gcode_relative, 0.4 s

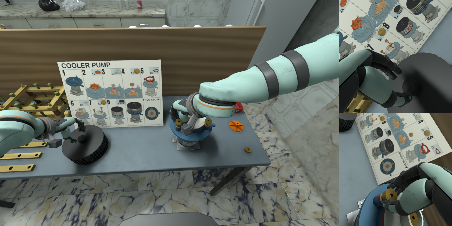R 430 -50 180, 0 0 -100, 84 54 0, 17, tips 13 25 104, 20 55 105, 5 53 105. L 440 330 103, 0 0 -100, -99 17 0, 36, tips 13 -15 104, 20 -63 105, 5 -63 105. Base. Head -2 41. Camera 150 -4 552, 65 -3 -76, -4 -100 1

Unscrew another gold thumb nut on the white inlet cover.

T1 G91 G1 X-0.1 Y0.3 Z-0.9 A-0.1 B0.2 C-32.4 S20.6
T1 M100 (thumb) -1.6 -15.4 4.2
T1 M100 (index) 1.4 8.7 1.8
T1 M100 (middle) 0.1 7.0 2.1
T2 G91 G1 X-0.1 Y0.4 Z-0.1
